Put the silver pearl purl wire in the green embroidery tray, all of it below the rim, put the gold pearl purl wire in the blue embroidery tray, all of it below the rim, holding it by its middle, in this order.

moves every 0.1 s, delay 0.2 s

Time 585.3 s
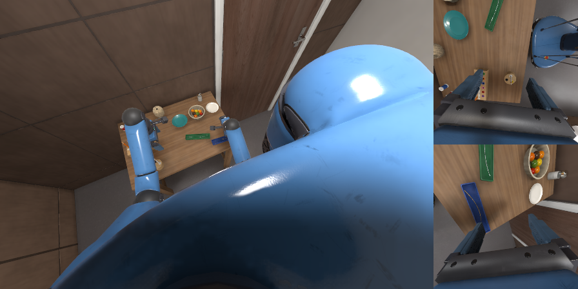C566 R507700372487585551470447579094e535647264 L420669331504600508531506405094e435637253

hold
hold
hold
hold
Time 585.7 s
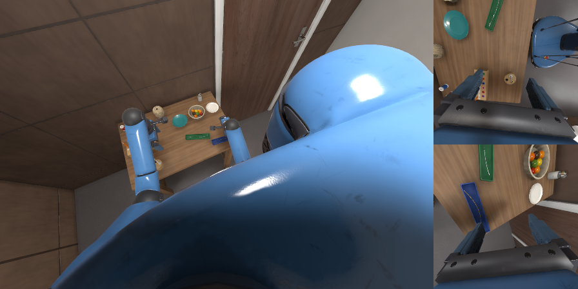C566 R507700371487585551470447579094e535647264 L420670331504600508531506405094e435637252

hold
hold
hold
hold
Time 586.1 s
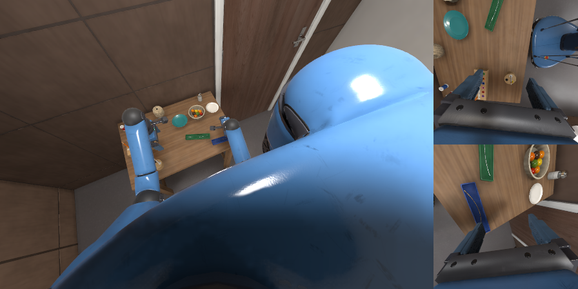C566 R507700371487585551470447579094e535647264 L420670331504600508531506405094e435637252

hold
hold
hold
hold
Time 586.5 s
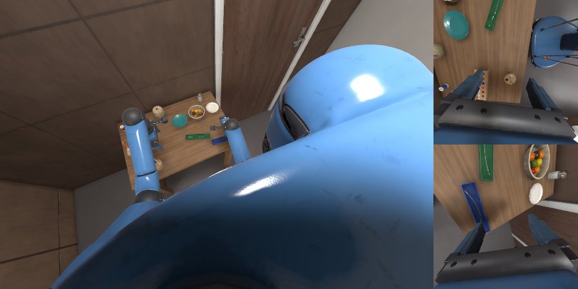C566 R507700371487585551470447579094e535647264 L420670331504600508531506405094e435637252

done
